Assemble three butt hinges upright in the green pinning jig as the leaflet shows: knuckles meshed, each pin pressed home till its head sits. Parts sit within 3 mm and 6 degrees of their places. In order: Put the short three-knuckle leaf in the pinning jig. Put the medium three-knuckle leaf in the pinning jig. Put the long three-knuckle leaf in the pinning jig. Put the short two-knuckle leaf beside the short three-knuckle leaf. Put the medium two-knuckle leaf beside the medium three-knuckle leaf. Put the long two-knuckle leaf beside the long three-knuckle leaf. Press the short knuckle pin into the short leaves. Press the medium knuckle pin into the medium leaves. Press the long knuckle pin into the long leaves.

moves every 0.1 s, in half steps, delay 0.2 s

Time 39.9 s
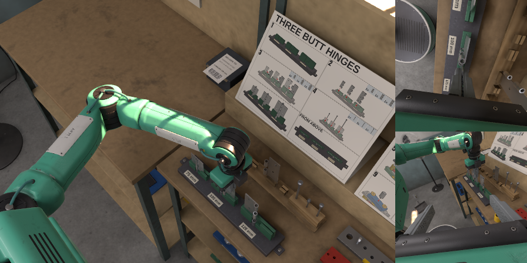C556 R529731294460538584591504542110e534787201 L509785390500600501574500568001e427742431

L491498505
L496498502
hold
hold
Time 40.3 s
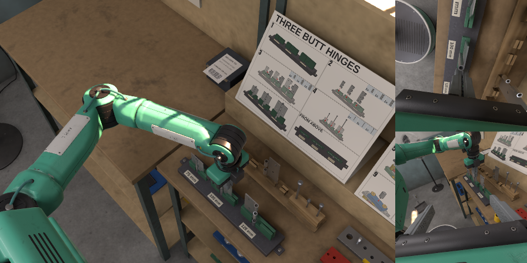C556 R529731294460538584591504542110e534787201 L507785392500600501574500568001e424742432

L497500500500500500519
hold
hold
hold
L497496500
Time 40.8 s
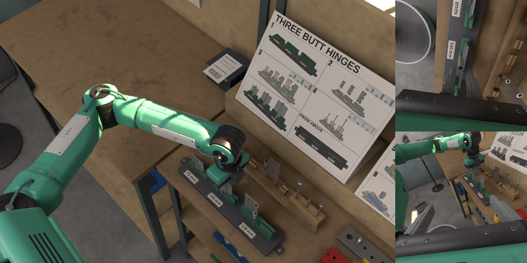C556 R529731294460538584591504542110e534787201 L507785392499600501574500568020e424742432

L497484500
L500470500
L511456506
L525450513
L552458525
